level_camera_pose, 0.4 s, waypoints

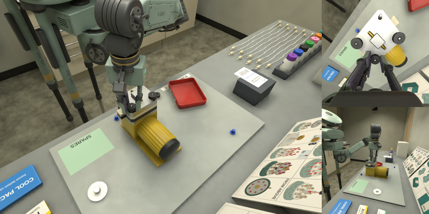R -74 395 370, 0 100 1, 100 0 -9, 23. Base. Camera 574, 1 74 67, 100 -2 0
R481599343500600501600500491023 B500500500

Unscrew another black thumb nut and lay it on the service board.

R481599343500600501562499579014
